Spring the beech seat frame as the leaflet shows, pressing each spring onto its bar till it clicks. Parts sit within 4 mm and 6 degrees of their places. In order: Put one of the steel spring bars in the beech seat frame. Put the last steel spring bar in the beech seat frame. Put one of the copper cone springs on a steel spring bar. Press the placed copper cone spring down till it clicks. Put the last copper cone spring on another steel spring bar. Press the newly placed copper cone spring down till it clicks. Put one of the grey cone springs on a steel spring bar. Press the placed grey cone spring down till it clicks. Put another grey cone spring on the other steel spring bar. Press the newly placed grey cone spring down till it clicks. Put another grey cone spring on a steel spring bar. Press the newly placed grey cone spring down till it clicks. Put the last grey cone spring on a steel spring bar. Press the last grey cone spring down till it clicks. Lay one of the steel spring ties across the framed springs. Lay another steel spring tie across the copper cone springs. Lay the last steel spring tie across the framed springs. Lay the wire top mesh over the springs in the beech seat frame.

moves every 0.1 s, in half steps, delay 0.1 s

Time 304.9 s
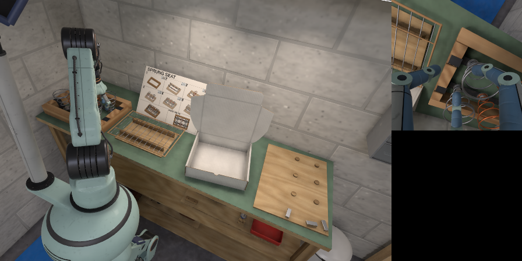C542 R389694506499600501414499552062t500460646i533519646m467519646e414580440

R596504446498522500500
R595504448498522498500
R597504446498524498500
R596504446500524500500
R593504448500522500500
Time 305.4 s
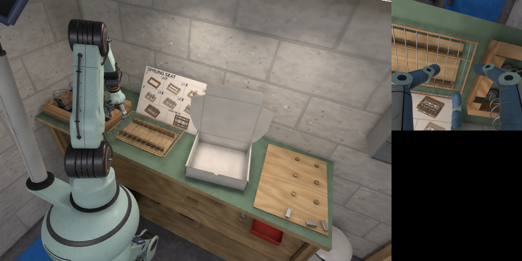C542 R415695492499600500428499569065t500459646i535520646m465520646e427571431

R595504448498522498500
R595506448498522498500
R595506450498522500500
R595504448498524500500
R595504448498524498500
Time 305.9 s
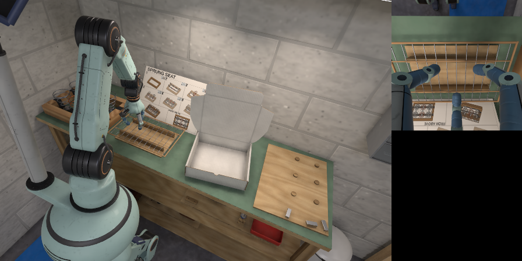C542 R442696478499600500444499583065t500459646i535520646m465520646e437567423

R593504448498522498500
R595504448500522498500
R595504448500524498500
R596506446498524498500
R595506448498522500500
